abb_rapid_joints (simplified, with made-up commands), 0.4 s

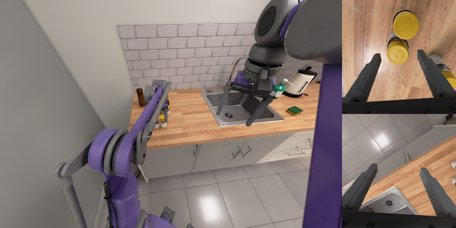R joints -29 14 36 -4 83 29, 350 0 1304, 0 0 -100, 0 100 0, 80. L joints 22 15 94 5 82 -55, 463 361 1008, 3 -2 -100, 53 85 0, 68. Torso joints 288. Camera 28 42 1569, 61 36 -71, 52 -86 0
T_ROB_R: MoveAbsJ [-28.6,14.1,35.9,-3.7,83.2,28.8], v10, fine, tool0;
T_ROB_R: g_MoveTo 80.0;
T_ROB_L: MoveAbsJ [22.0,15.1,93.9,4.8,81.6,-54.7], v10, fine, tool0;
T_ROB_L: g_MoveTo 68.0;
Set_torso [288.2];

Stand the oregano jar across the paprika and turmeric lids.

T_ROB_R: MoveAbsJ [-28.7,14.1,35.9,-3.7,83.2,28.9], v10, fine, tool0;
T_ROB_L: MoveAbsJ [20.0,23.1,83.5,7.9,79.0,-53.3], v200, fine, tool0;
